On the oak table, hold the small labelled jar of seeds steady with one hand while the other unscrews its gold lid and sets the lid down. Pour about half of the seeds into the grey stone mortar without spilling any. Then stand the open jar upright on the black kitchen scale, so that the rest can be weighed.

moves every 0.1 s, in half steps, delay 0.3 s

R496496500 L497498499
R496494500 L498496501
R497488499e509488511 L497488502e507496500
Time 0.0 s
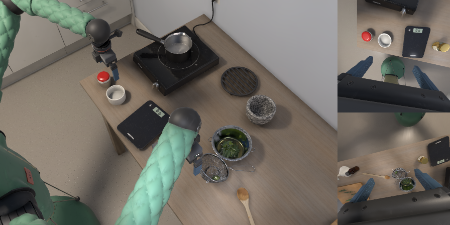C557 R500761377500600500442500582110e441709265 L425786491500600500558500418110e321750559

R497478499e509478511 L496478500e505484501
R496468500e510468513 L496468500e507474500
R496460500e508460514 L497460499e507468500
R498452501e508454514 L498452501e507462500
R498444501e506452515 L498446501e506458499
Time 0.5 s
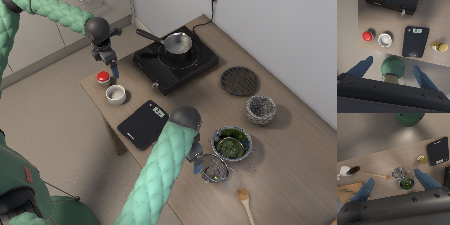C557 R500757377500600500442500582110e441706265 L425782491500600500558500418110e321746559

R496446500e506454515 L496448500e506460499
R496452500e507456512 L496454500e507464500
R496456500e510458513 L497458499e507466500
R496460500e510458513 L498460501e507466500
R497458499e510458513 L498458501e507464500
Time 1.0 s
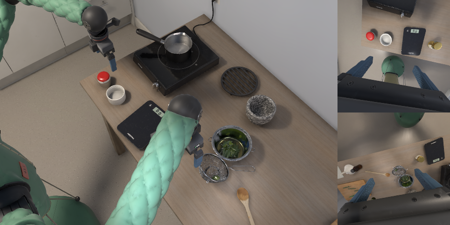C557 R500743377500600500442500582110e441694265 L425768491500600500558500418110e321735558

R498454501e508456514 L496454500e507462500
R496456500e508456514 L496456500e507464500
R496458500e510458513 L496460500e507466500
R496454500e510456513 L497456499e507464500
R496456500e510456513 L497458499e507464500
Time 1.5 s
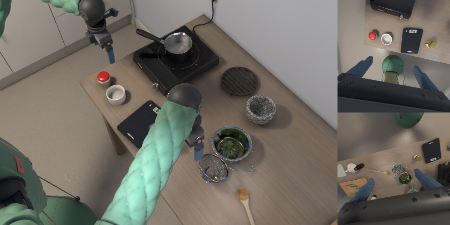C557 R500734377500600500442500582110e441683265 L425758491500600500558500418110e321724558

R496454500e508454514 L498456501e507462500
R496458500e510456513 L497458502e507464500
R497456502e510454513 L496456500e507462500
R498452501e509454516 L496452500e507462500
R497454499e508456514 L496456500e507464500
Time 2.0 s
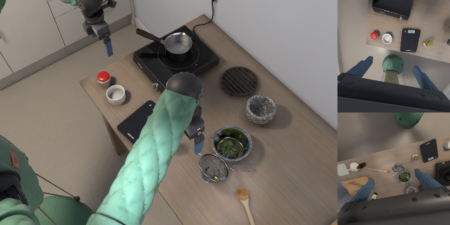C557 R500722377500600500442500582110e441672265 L425747491500600500558500418110e321712558

R496458500e510458513 L497458499e507466500
R496458500e510458513 L497458499e509466499
R496456500e510456513 L498456501e507464500
R496456500e510456513 L497458502e507464500
R496454500e509454516 L496456500e507462500
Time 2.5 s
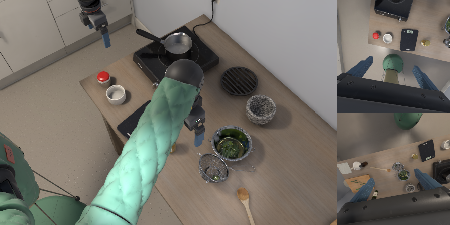C557 R500711378500600500442500582110e441661265 L425735491500600500558500418110e321701558

R496456500e509456516 L496458500e507464500
R496462500e511458515 L496464500e507468500
R496474500e512464514 L496474500e508474502
R497484499e512478514 L497482499e508484502
hold
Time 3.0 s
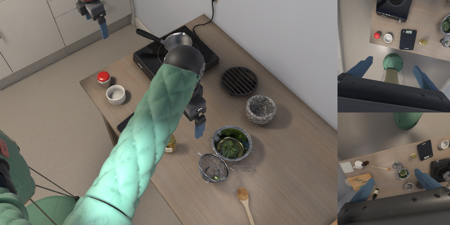C557 R500700377500600500442500582110e441650265 L425724491500600500558500418110e321690559

R498494501
L497496502
R494494501
hold
R496496500500498500500
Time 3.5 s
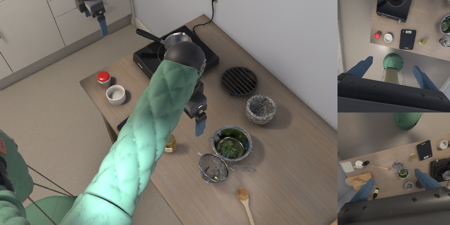C557 R500699378500600500442500582110e441647265 L425723491500600500558500418110e321688559

R497498499500494500500 L496498500500502500500
R499502498500482500500 L497498499500506500500
R503510498500460500500 L497498499500512500500
R508518498499438498500 L497496499500522500500
R511532496499418498500 L498496501500534500500
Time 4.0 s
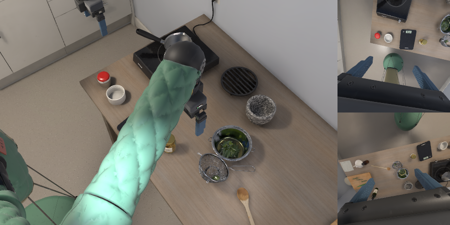C557 R500700377500600500434500575110e442648264 L425723491500600500555500416110e321688559

R517542493497406502500 L499498498500546500500
R522554490488402502500 L500498496499556498500e517518502
R525558488479404500500 L505498493499564498500
R526558485470404496500 L510496490500566500500
R529558483462404490500 L515498482500566500500
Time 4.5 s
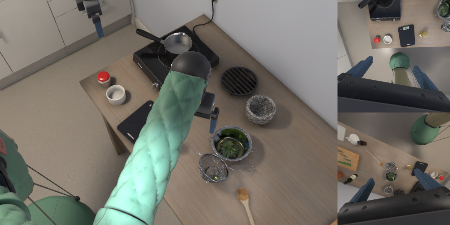C557 R505710376500600496401500513110e452660262 L426723490500600500524500403110e323691559

R535558485459404480500 L521496476500568500500e550510490
R540558486460402470500 L529498470500568500500
R541556488466402462500 L535496461502568499500
R541556491472402456500 L541496458502568499500
R540556498482404453500e504580435 L544496456500568500500e570514478
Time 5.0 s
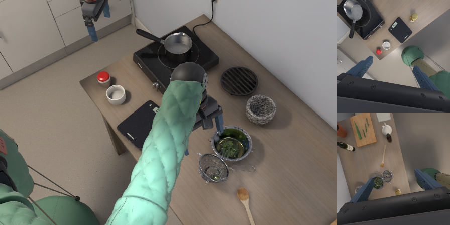C557 R515727372528592472429500430110e458663267 L432723485500600500461500408110e333694558

R535558505491408452500e499606418 L542498457500564500500
R523556512499416454500e484592419 L540502461500556500500
R508550518504424459500e469564430 L534502467499550498500
R496546525509430463500e465552439 L530506471499548498500
R483544531513436470500e472554451 L526514476499544498500
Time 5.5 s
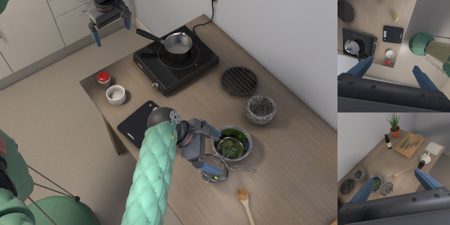C557 R526745372576564511514500401110e455684248 L445723472500600501413500450110e349696552

R476546535516438472500e479558455 L526520473500542500500e545508479
R472550532517442474500e485584458 L530524471500542500500e537488476
R460558535518448476500 L532538468502546499500e542502476
R449566543520452479500 L536554466502550499500e551534480
R440576553521460484500 L538572462500556500500e560550477
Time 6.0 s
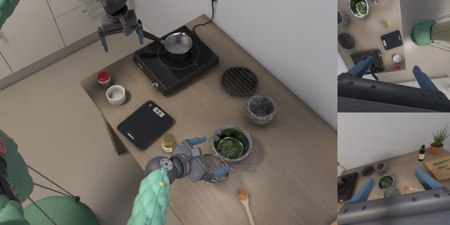C557 R522758380571539559564499424110e447700233 L453729465500600500401500489110e359697547

R434588561516476488500 L543592462499560498500e560562477
R425600566511488491500 L546610460499566498500e566572471
R427598562 L545612458500566500500e566572467
R428598560 L543614455500566500500e566574462
R426602561 L544616452499568498500e560580463
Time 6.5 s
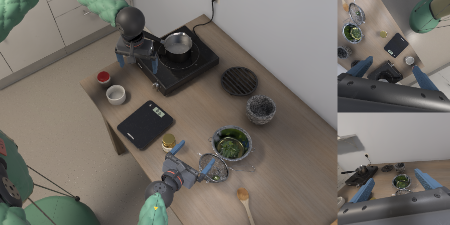C557 R506782396557521579581499442110e450743230 L466753454500600500410500544110e373710542

R427602562 L542616457499570498500e556576461
R429600561 L538614462499568498500e551570459
R431602560e472640560 L534616467499566498500e544572461
R436600557e462624559 L528616472501566497500e537572465
R442592552e447616553 L522612478501568497500e530564469
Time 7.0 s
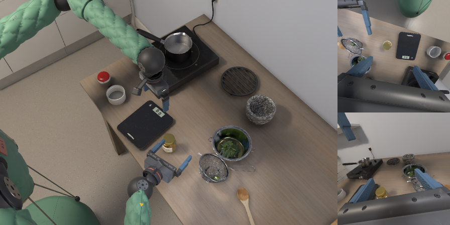C557 R489808411557521579581499441110e447789242 L477782443500600500449500586110e387728533

R448592542e444608546 L516610484499566498500e525564472
R463576528 L512594489500558500500
R478558517 L505576493500548500500
R485544511 L501558497499538498500
R493526504 L500536500499524498500
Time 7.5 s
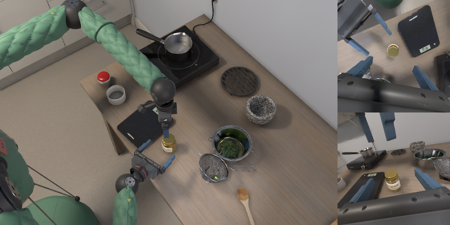C557 R476832423557521579581499441110e434818254 L483812438499600500507500600110e394744526

R497514502 L498520501501514497500
L497506499
L497500499500502500500
hold
hold
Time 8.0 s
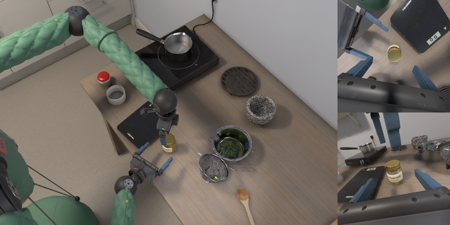C557 R474840425557521579581499442110e430822256 L484822437500600500528500596110e394749525

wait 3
R496496500 L494494501
R496494500 L494492501
hold
R497496499
hold
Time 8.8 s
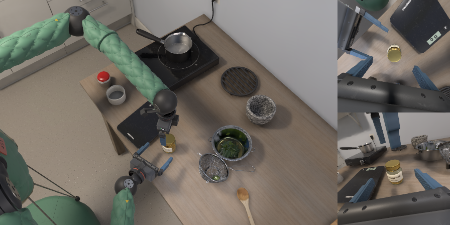C557 R474840425557521579581499442110e430822256 L483822437500600500528500596110e394749525

R497498499500500500478
R499500503
R501506506 L498498501500500500463
R506514515
R515524526
R524528537 L498498501
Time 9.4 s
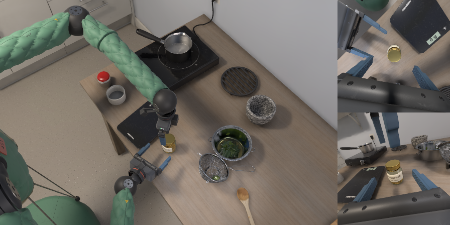C557 R474840425557521579581500442088e430823257 L483822437500600500528500596110e394749525

R530530545501500502500 L499502503
R532524548 L499512503
R531516547 L498524501
R524504537 L497530499
R515500526 L497534499
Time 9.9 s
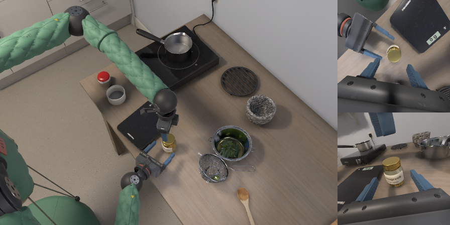C557 R482848435557521579581500441088e432830267 L484823438500600500528500596073e394750525

R505498513 L496532500e504522491
R500496504500500500460 L496530500e506518490
R498496501500500500460 L497522499e506518490
R498496501500500500460 L497512499e503512494
R498496501500500500460 L498504501
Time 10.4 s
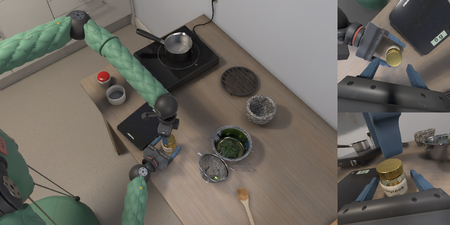C557 R486849441557521579581501442088e435832273 L484833438500600500528500596073e394754524

R497498499500500500490
R497498499501500497490
R497498499499500498490
R497498499500500500500
hold
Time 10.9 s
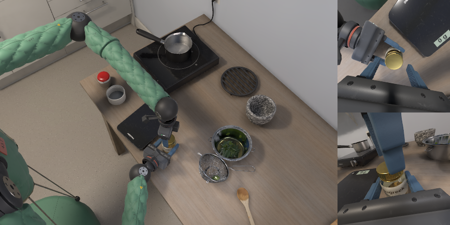C557 R486849441557520580581500442060e435832273 L484835438500600500528500596073e394755523

hold
hold
L497502502
L497510502
L497522502
L497530499
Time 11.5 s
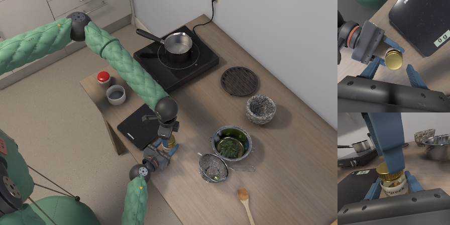C557 R486849441557520580581501442060e435832273 L484835438500600500528500596073e394755523

L497522499
L497508499499500498460
L496500500499500498460
L496498500500500500460
L498496501500500500460
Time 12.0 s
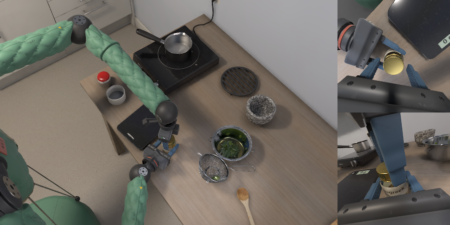C557 R486849441557521580581501442060e435832273 L484841438500600500528500596073e394759523

L498496501500500500490
L498496501500500500490
L498496501500498500490
L498496501502494499500
L498496501502486499500
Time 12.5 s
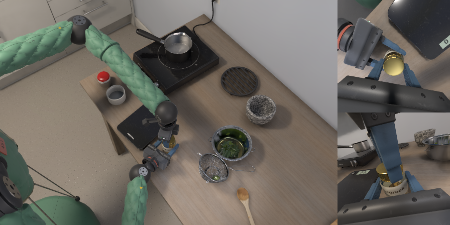C557 R486849441557521580581501442060e435832273 L484841438500600500528500596052e394759523

L498496501500466500500
L498496501500442500500
L497496499500418500500e502518492
L497496499500404500500
L497496499500396500500
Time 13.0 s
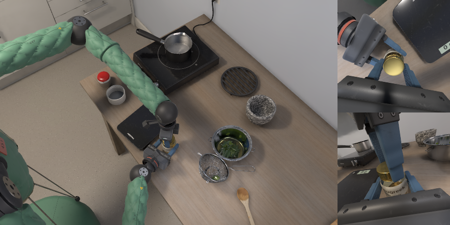C557 R486849441556520580582500443060e435831273 L484841438500600500498500600052e393761523

L498496501500394500500
L497496499500396500500e497522495
L497496499500398500500
L497496499500398500500
L497496499500398500500
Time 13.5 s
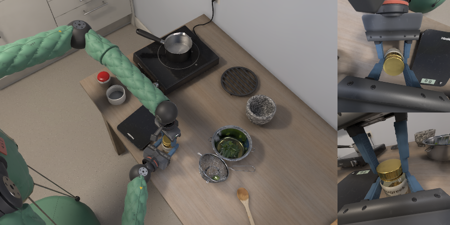C557 R486849441557520580581500442060e435832273 L484841438500600500423500563052e392766522

L498496501500396500500e497530490
L498496501499396498500
L497496499499400498500
L497496499500398500500e495530491
L497496499498398501500
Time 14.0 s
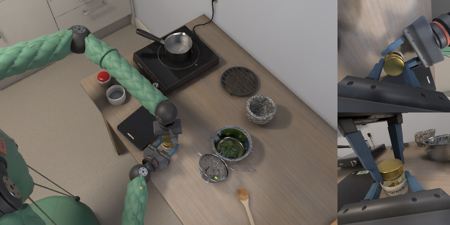C557 R486849441557520580581500442060e435832273 L484841438500600500404500473052e390773522

L497496499497398499500
L497496499499398498500
L497496499500398500500e495532487
R498498501 L497496499498398501500
L498496501499398498500
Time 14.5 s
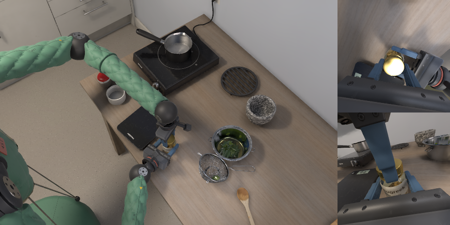C557 R486849441557520580581500442060e435832273 L484841438500600500476500403052e387782520

L497496499499398498500
L497496499499398498500e494538481
L497496499499396498500
L497496499499396498500
L497498499499396498500e493542476
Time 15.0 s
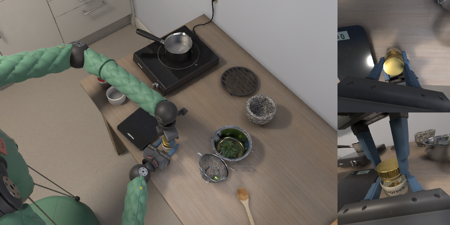C557 R486849441557520580581500442060e434832273 L484841438500600500557500418052e385791516

L498496501499402498500
L498496501499416498500
L497494499499432498500
L496494500500458500500
L497494499500478500500
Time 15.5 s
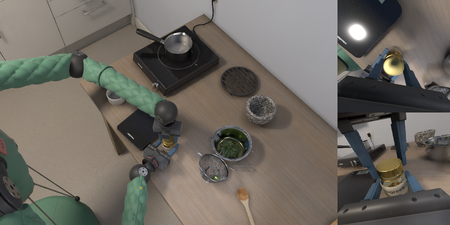C557 R486849441557520579581500442060e435832273 L484840438501600500600499502052e382802511

L497494499500492500500
hold
hold
hold
L498490501e509490499
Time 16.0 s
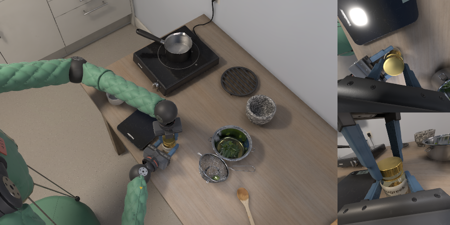C557 R486849441557520579581500442060e435832273 L484840438500600500599500517052e381805509

L498480501
L500472504
L506472506500502500500
L523478517500508500500
L541488527500512500500
L554494538500516500500
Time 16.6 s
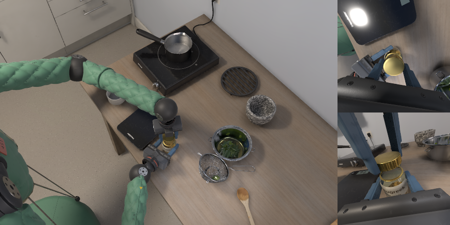C557 R486849441557520579581500442060e435832273 L484835438500600500599500516052e383803510

L562496543500518500500e533464490
L563496542499518498500e534462487
L561498541501518497500
L544512532502518499500
L531528522502518499500
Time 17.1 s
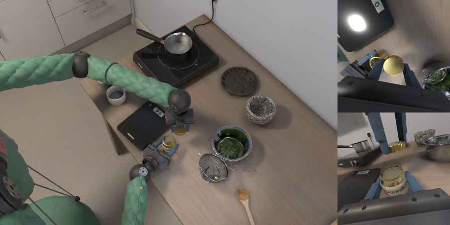C557 R486849441557520579581500442060e435832273 L501834449500600499600500500052e390794509

L513548511499516498500
L502564503499516498500
L497574502500512500500
L497566499502506499500e501520481
L496552500
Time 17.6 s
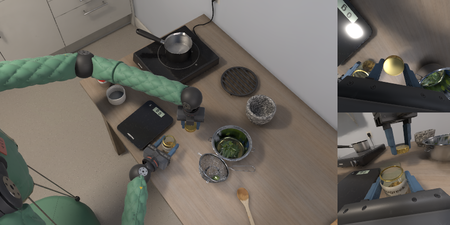C557 R486849441557520579581500442060e434832273 L507847453500600500599500484052e392795506

L497536502499502498500
L498520501
L498510501
L497502499
L497500499500500500521
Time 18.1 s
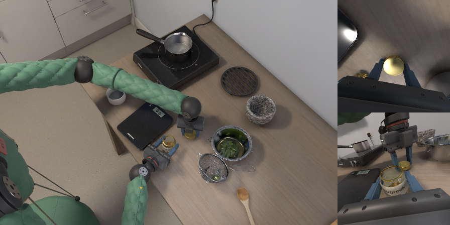C557 R486849441557520579581500442060e435832273 L507859453500600500598500482052e391799503

L497498499
hold
hold
hold
hold
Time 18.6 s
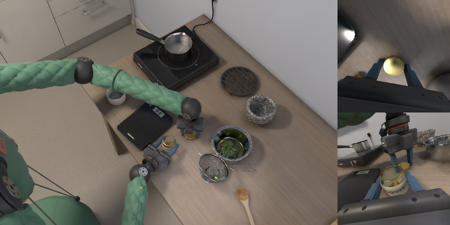C557 R486849441557520580581500442060e435832273 L507859453500600500598500482072e391799503

L497492499
L497480499
L498452501
R498496501 L497426502e514470508
R498490501 L497400502e519458512
R498478501 L497384502e519454512
R497454499 L490378506e515454514
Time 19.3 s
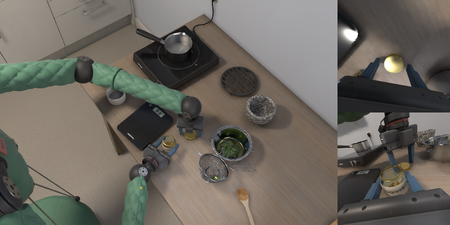C557 R486849441557520579581500442060e435832273 L507850453500600500598500482073e391796505

R497428499 L481374515e508452523
R499412503500502500500 L466376533e496454537
R503404505500504500500 L451378551e484434560
R514404508499506498500 L436394569e465422580
R528408512500508500500 L426414579e450416589
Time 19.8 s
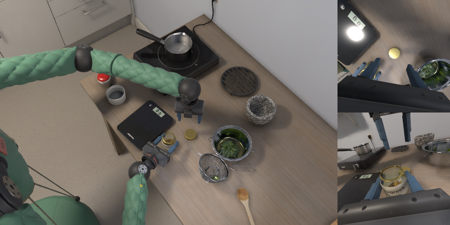C557 R486838441557520579581501441060e442826273 L505822455501600500598499482073e392784514

R546422520500512500500 L418444586e435442583
R564440528500516500500 L416468587e427478570
R585468536502518499500e527516572 L416490587e420500562
R600488542502518499500e522522579 L419498588e417502557
R609494546499518498500e525518587 L417498589e414502554
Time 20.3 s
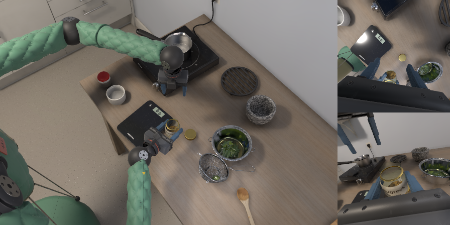C557 R497815446565521573575501434060e453820281 L484799478501600500598499482073e375768537

R616494549499518498500e528512592 L415498588e411502549
R616496549500518500500e527508595 L419498581e415502542
R617496548500518500500e525506601 L425498578e421500536
R620498549500518500500 L436498565e435498528
R617498548500520500500 L452498548
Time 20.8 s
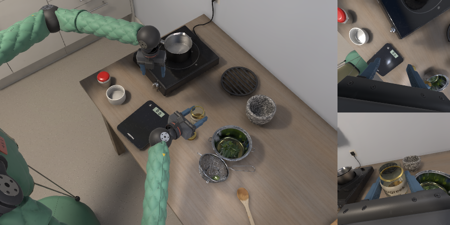C557 R527814458576521562563500422060e460824302 L463799501501600500598499482073e350767553

R620498549501522502500 L470496531
R619498547502524508500 L482496517
R618500545508532518500
R615500544517540529500
R609500541527550542500
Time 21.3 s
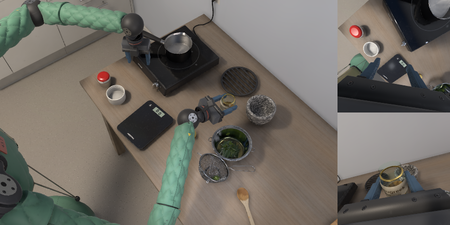C557 R560814471586522547547502412060e467822329 L452799513500600500598500482073e336766559

R593500534536556551500 L497498499
R571500528548556551500
R553502520552556546500
R535506512559554542500
R518510508563554538500 L500494496
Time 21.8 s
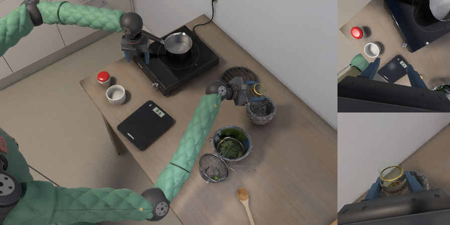C557 R588815482586548518498538408060e468813370 L452800513500600500598500482073e336766559

R507516500568552530500e476480574 L500496496
R500514500569550525500
R496518498572550517500
R498514497570552510500
R498512497571550503500
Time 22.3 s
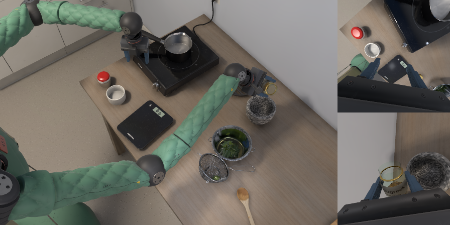C557 R594818484575565513449569450060e463808391 L452800513500600500598500482073e336766559

R499502498567546496500
R499500498556536493500 L499496498
R500494500546526492500
R501494497537516493500
R499494498532508491500
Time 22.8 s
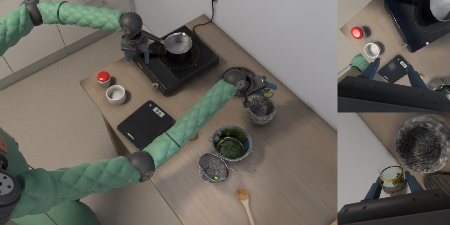C557 R594821485579558520439575524060e452817396 L452800513500600500598500482073e336766559

R498496497524502493500
R499496498518500495500 L500496496
R501494497511500496500
R501498497506500499500
hold
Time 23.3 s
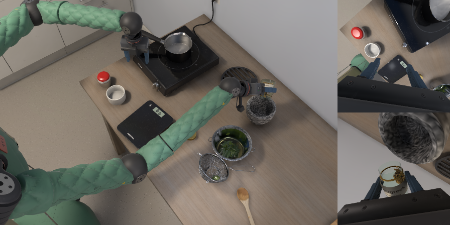C557 R594821485585545528447567553060e447822396 L452799513500600500598500482073e336766559

hold
R498496497
hold
hold
hold
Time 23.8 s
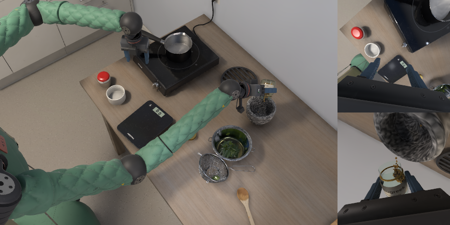C557 R594821485585544529448566554060e447822395 L452799513500600500598500482073e336766559

R500496496 L500498496
R500496493 L501498495
hold
L500496496
hold
